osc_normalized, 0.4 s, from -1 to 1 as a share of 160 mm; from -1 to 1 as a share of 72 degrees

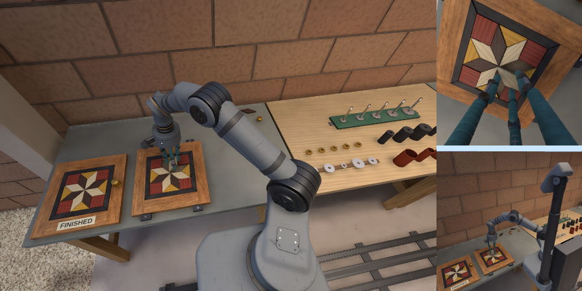R 513 269 48, -9 4 -100, 38 93 1, 41. Base. Head -10 52. Camera 14 156 769, 61 -11 -79, -17 -99 0

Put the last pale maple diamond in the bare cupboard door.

[0.025, -0.012, -0.036, -0.004, -0.016, -0.007, 0.45, 0.000, 0.000, 0.000, 0.000, 0.000]
